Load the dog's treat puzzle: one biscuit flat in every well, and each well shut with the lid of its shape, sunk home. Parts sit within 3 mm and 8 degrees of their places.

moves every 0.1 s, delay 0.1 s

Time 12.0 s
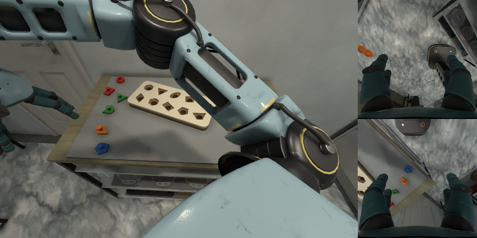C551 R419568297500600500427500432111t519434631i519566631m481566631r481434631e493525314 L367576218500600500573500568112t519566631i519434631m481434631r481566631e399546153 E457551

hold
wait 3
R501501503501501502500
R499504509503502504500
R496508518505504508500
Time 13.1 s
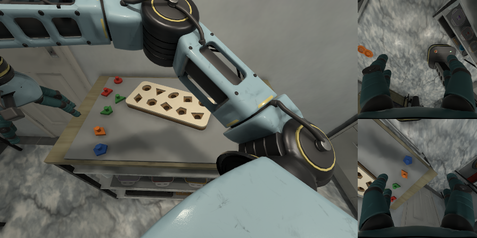C551 R415572306487599509423495436111t519434631i519566631m481566631r481434631e495526319 L367576217500600500572500569112t519566631i519434631m481434631r481566631e399546152 E457551

R486511547513505537500e542519538
R489507540512501542500e549523539
R494499527509496548500
R501487511505490552500
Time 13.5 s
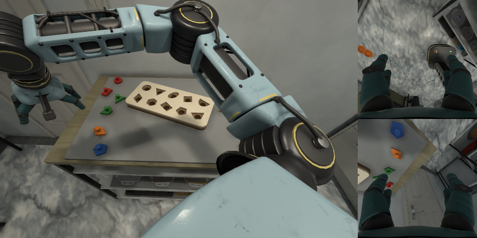C551 R409575320453585523425475439111t519434631i519566631m481566631r481434631e506531330 L367576217500600500572500569112t519566631i519434631m481434631r481566631e399546152 E457551

R509471496500484557500e576532532
R519451487497479559500e579532524
R532433486496474559500e586532516
R546424490498471555500e588531507
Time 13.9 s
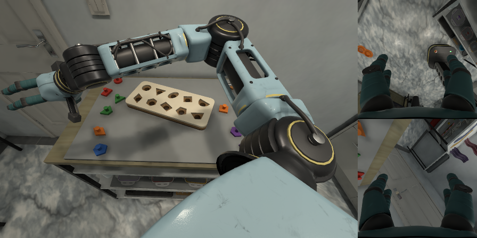C551 R410563320408537511467438429111t519434631i519566631m481566631r481434631e533542341 L367576217500600500572500569112t519566631i519434631m481434631r481566631e399546152 E457551

R561429497502468547500e586528497
R574449502509466534500e585526489
R584481505517467517500e583522480 Le500498500
R591518509523470498500e579517473
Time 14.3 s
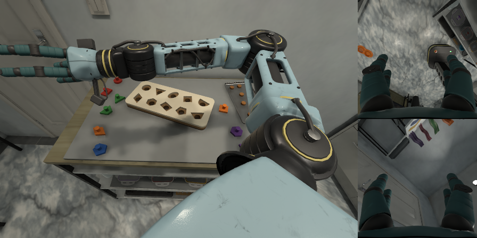C551 R429543319402496480519438424111t519434631i519566631m481566631r481434631e559549340 L367576217500600500572500569112t519566631i519434631m481434631r481566631e399546152 E457551

R595552516526476479500e573511467
R599579528526484462500
R606595541524494449500
R615600553522505440500e552496457 Le501499501
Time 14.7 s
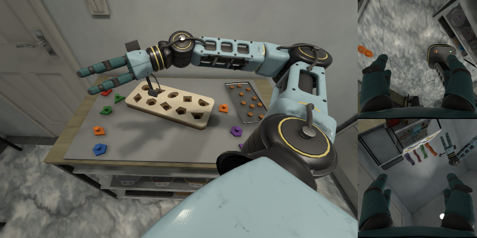C551 R458561325412528463522454414111t519434631i519566631m481566631r481434631e581552329 L367575217500600500572500569112t519566631i519434631m481434631r481566631e399546152 E457551

R625593560519515436500
R631578562516522436500
R631559558514526440500
R625540550512528446500
